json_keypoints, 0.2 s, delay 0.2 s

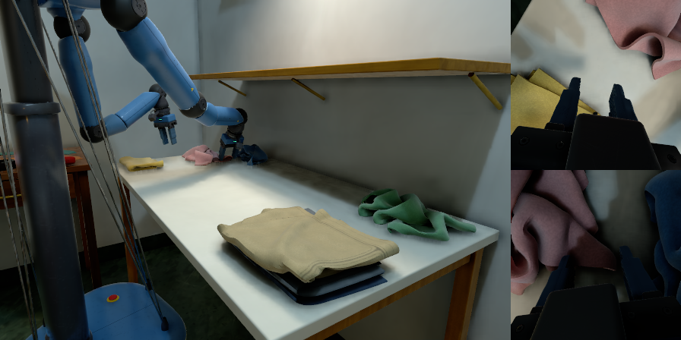R 647 66 27, 10 49 -87, 98 -20 0, 60. L 436 224 102, 17 -3 -99, 31 -95 9, 40. Base. Camera -328 -1122 350, 68 69 -25, 72 -70 0
{"right": {"points": [634.9, 7.5, 130.5, 607.9, 74.3, 26.5, 686.3, 58.1, 26.6]}, "left": {"points": [416.0, 228.6, 220.0, 445.3, 196.2, 104.3, 427.1, 252.7, 99.3]}, "base": [0.0, 0.0, 0.000]}

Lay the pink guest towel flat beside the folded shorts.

{"right": {"points": [635.1, 8.5, 129.1, 609.6, 75.0, 25.1, 685.4, 59.3, 25.3]}, "left": {"points": [416.1, 228.6, 220.0, 445.5, 196.3, 104.3, 427.2, 252.7, 99.2]}}
